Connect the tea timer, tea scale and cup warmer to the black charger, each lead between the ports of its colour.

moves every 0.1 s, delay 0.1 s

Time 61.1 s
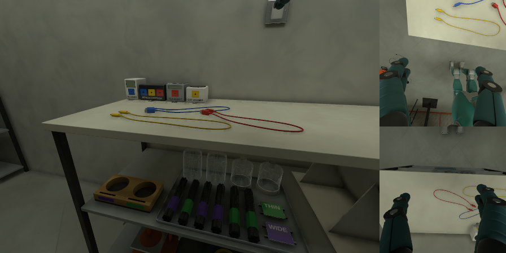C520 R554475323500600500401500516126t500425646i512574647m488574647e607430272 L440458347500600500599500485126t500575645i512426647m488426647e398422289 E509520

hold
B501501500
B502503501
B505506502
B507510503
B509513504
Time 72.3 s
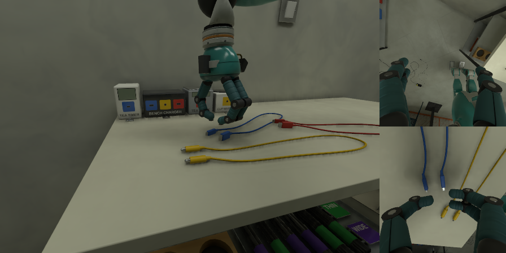C520 R515529334505600493561491421025t500475630i512518631m488518631e585452332 L374458272500600500582500557126t500575645i512426647m488426647e384422202 E466520

Rt500505500i500495500m500495500
Rt500505500i500495500m500495500
Rt500505500i500496500m500496500
Rt500505500
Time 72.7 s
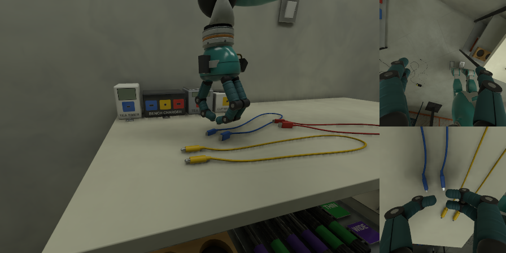C520 R515529334505600493561491421015t500481630i512512631m488512631e585452332 L374458272500600500582500557126t500575645i512426647m488426647e384422202 E466520

Rt500505500
Rt500505500
Rt500500499
Rt500502498i500497499m500497499
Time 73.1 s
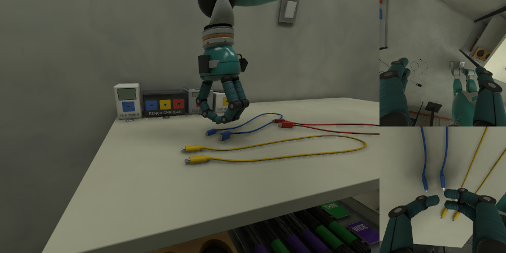C520 R515529334505600493561491421007t500486630i512510631m488510631e585452332 L374458272500600500582500557126t500575645i512426647m488426647e384422202 E466520

Rt500502500i500499500m500499500
Rt500503499i500498499m500498499
Rt500505498i500497498m500497498
Rt500501500i500501500m500501500
Rt500500501
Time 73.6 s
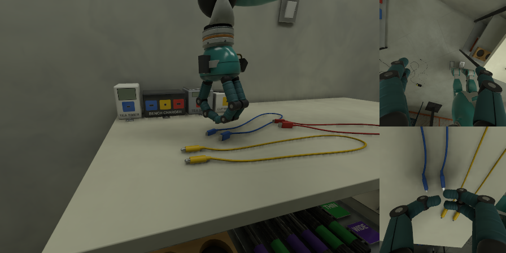C520 R515529334505600493561491421003t500489628i512508630m488508630e585452332 L374458272500600500582500557126t500575645i512426647m488426647e384422202 E466520

hold
hold
R502503502498499498500
R504507504495498497500
R506511506494498495500
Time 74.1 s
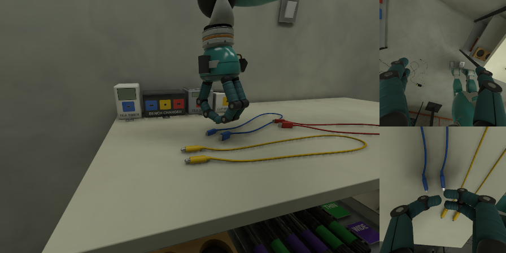C520 R516530334507599492562490422004t500489629i512510630m488510630e584453332 L374458272500600500582500557126t500575645i512426647m488426647e384422202 E466520

R507512507493497494500
R506511506493497495500
R505509505495498496500
R503508503498499497500
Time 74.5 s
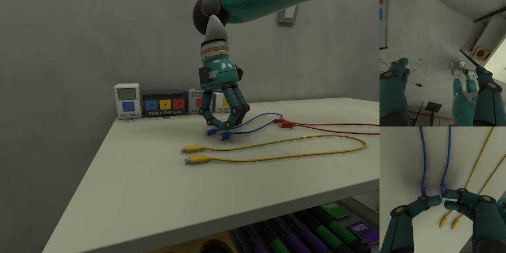C520 R519535336514597482563477426004t500489629i512510630m488510630e581455334 L374458272500600500582500557126t500575645i512426647m488426647e384422202 E466520

R501507501
R501505499
hold
R502503497
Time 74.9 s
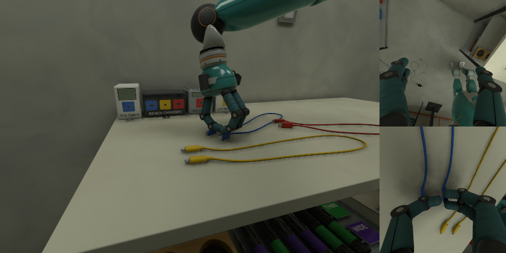C520 R519537337517597481563475427003t500490629i512510630m488510630e579457335 L374458272500600500582500557126t500575645i512426647m488426647e384422202 E466520

R504503496t500499501
R505503494
R505503494
R504503496
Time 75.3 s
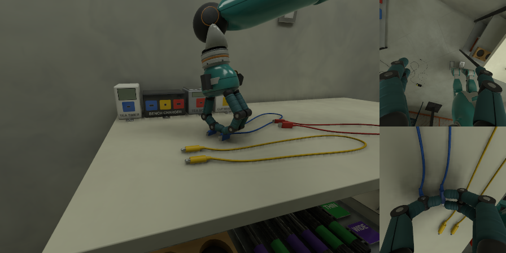C520 R520537336517597481563475427003t500490629i512510630m488510630e581456334 L374458272500600500582500557126t500575645i512426647m488426647e384422202 E466520

R503504496t500499502
R503504496501500501500
R503503496502500503500t500498502m500499500
R504504497502500505500i500499500
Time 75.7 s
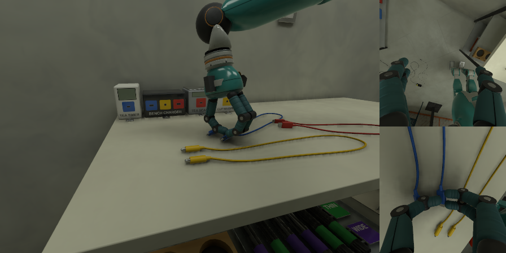C520 R522538334516597482564476427004t500490629i512511631m488511631e582456334 L374458272500600500582500557126t500575645i512426647m488426647e384422202 E466520

R504504497502500507500
R506504497502501511500i500498500
R508504498501502514500i500499500
R508504500498505514500t500497503
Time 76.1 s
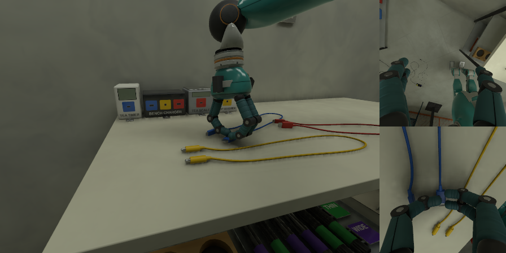C520 R523538333505599485566486426004t500490628i512511631m488510631e590455329 L374458272500600500582500557126t500575645i512426647m488426647e384422202 E466520

R506504501496508511500
R503503502498512507500
R501504502500515502500t500497504
R500504503502515497500
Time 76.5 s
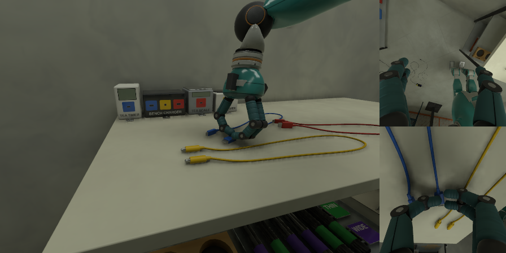C520 R524538333487598484559494419003t500490628i512510631m488510631e598452323 L374458272500600500582500557126t500575645i512426647m488426647e384422202 E466520

R499503504504512492500
R498503504504506487500
R497503503503500485500t500490504i500504500m500504500
R495503505501493487500t500487504i500506499m500506500e473505519
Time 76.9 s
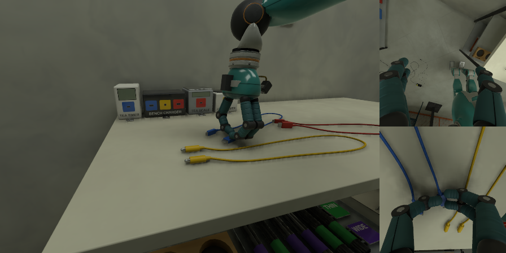C520 R524539335495599491544494410002t500491628i512510631m488510631e595453325 L374458272500600500582500557126t500575645i512426647m488426647e384422202 E466520

R495503506499487491500t500486504i500507499m500507500
R496504504499484495500t500488504m500506501
R498503500499485498500t500499499
R501502497498488500500t500504498i500500499
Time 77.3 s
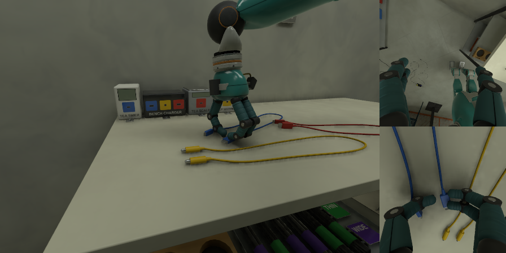C520 R523540336510599491557487419021t500478632i512517631m488515629e586455331 L374458272500600500582500557126t500575645i512426647m488426647e384422201 E466520

R503503495498491501500t500506498i500498500m500503503
R504503495499495502500i500498500
R505504495501499503500m500504504
R505505495503502504500m500505505
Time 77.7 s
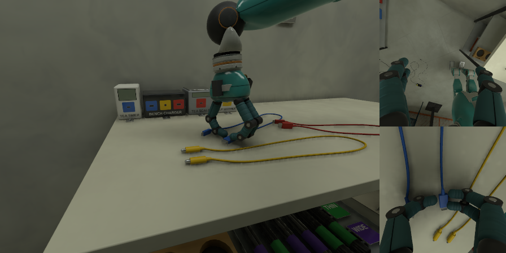C520 R523540335510599491567486427016t500482630i512517630m488514628e587456331 L374458272500600500582500557126t500575645i512426647m488426647e384422201 E466520

R505505496506503506500i500499500m500503503
R504503496506502506500t500501499m500499499
R503502497505501504500t500502499i500498499m500496498
R501502499503501502500t500504498i500497499m500496498
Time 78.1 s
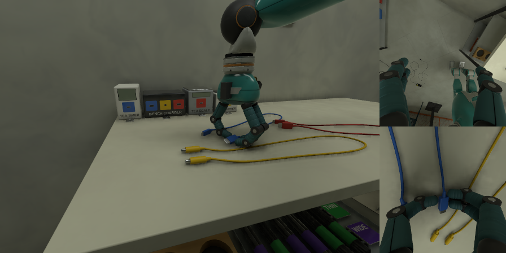C520 R525541333502600498566497425016t500484629i512516630m488517631e593454327 L374458272500600500582500557126t500575645i512426647m488426647e384422201 E466520

Rt500503499m500497499
R500501500
Rt500504498i500498499m500497499
Rt500505498i500497499m500496499
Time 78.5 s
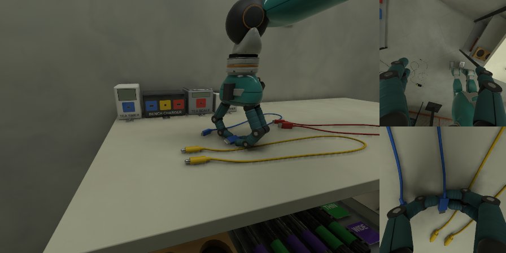C520 R525541333500600500566500424013t500485628i512514630m488516630e594454326 L374458272500600500582500557126t500575645i512426647m488426647e384422201 E466520

Rt500506498i500496499m500495499
R500498500t500506497i500496498m500494498
R500495500t500506497i500495498m500493498
R500491500t500507496i500494498m500493497
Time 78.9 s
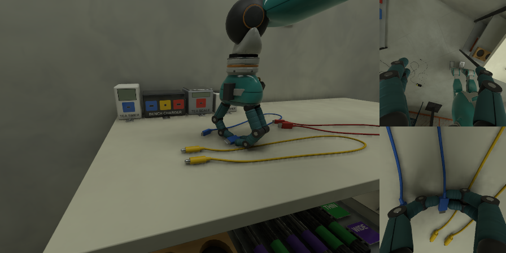C520 R525541333500600500565500424012t500486629i512513629m488515630e594454326 L374458272500600500582500557126t500575645i512426647m488426647e384422201 E466520

R500488500t500508496m500493497
R499486500m500492497
R499485500t500509495i500494497
R500487500
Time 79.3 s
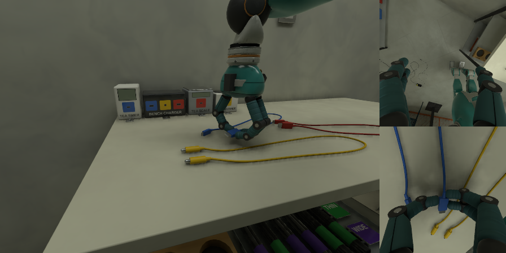C520 R525536333500600500565500424011t500486629i512512629m488515630e595452325 L374458272500600500582500557126t500575645i512426647m488426647e384422201 E466520

R500490500t500511494i500493497m500491497
R500495500
Rt500511493i500492496m500490496
R500500500
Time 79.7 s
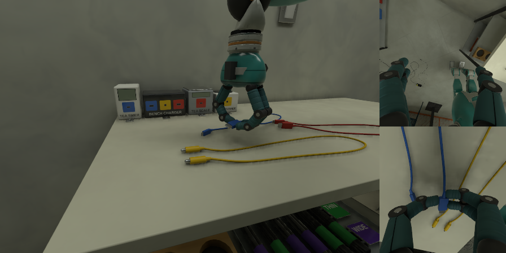C520 R525532333500600500565500424010t500486629i512512629m488514630e596451324 L374458272500600500582500557126t500575645i512426647m488426647e384422201 E466520

Rt500512493i500491496m500489495
Rt500513492m500488494
Ri500490495
R499499500t500514491
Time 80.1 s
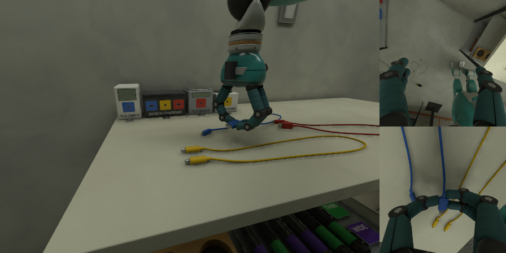C520 R525532333500600500565500424010t500486629i512512629m488514630e596451324 L374458272500600500582500557126t500575645i512426647m488426647e384422201 E466520

R496494502499501500500
R492487504499504500500
R486482506498509500500
R480480508497514499500
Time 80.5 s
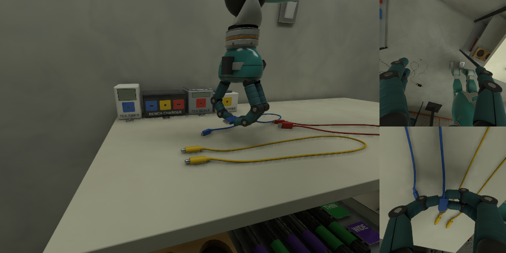C520 R523529334500600499563499423009t500487629i512512629m488514630e595451325 L374458272500600500582500557126t500575645i512426647m488426647e384422201 E466520

R476484511496521499500
R474491512496526500500e478499513
R474497511496528500500
R475501511497529500500
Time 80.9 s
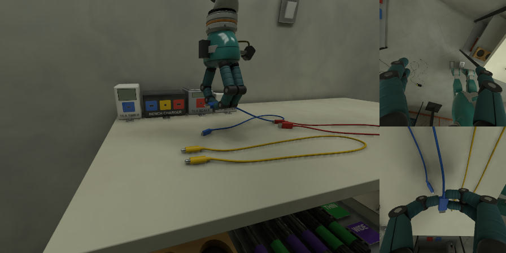C520 R514522338500600494538494408009t500487629i512512629m488514630e587451330 L374458272500600500582500557126t500575645i512426647m488426647e384422201 E466520

R476503511497529501500
R476503511497529502500
R476503510497530502500
R476503510497530502500
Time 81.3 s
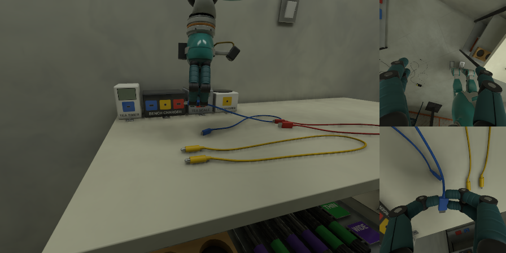C520 R503523343495599489495489401009t500487629i512512629m488514630e578452335 L374458272500600500582500557126t500575645i512426647m488426647e384422201 E466520

R476503511498529503500
R476503511498529503500e488499504
R476502510498529503500
R476502510499529503500
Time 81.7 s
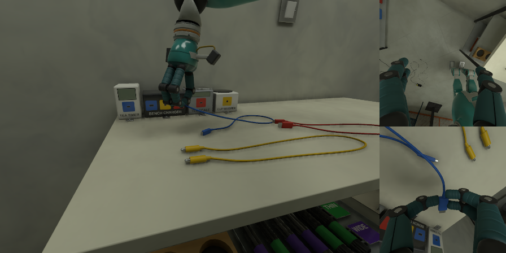C520 R492524347486598489453484413009t500487629i512511629m488514630e572454337 L374458272500600500582500557126t500575645i512426647m488426647e384422201 E466520

R476504510499529504500
R476504511499529504500
R477507514500527504500
R478510517500523503500
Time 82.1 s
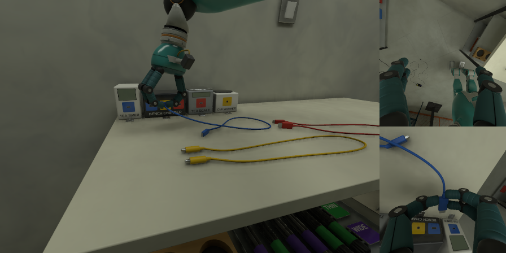C520 R481526352478597495421479442009t500487629i512511629m488514630e566456339 L374458272500600500582500557126t500575645i512426647m488426647e384422201 E466520

R484514521500515502500
R490516524501506501500e486506503
R494512521
R496506514
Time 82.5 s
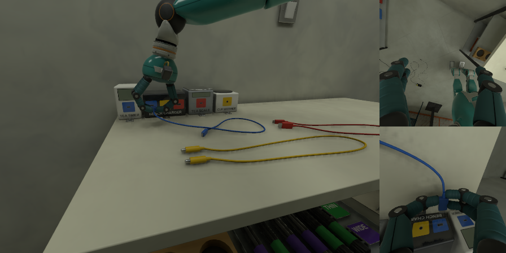C520 R474532361475597500411477461009t500487629i512511629m488514630e559459341 L374458272500600500582500557126t500575645i512426647m488426647e384422201 E466520

R499503507500500500500
hold
hold
hold
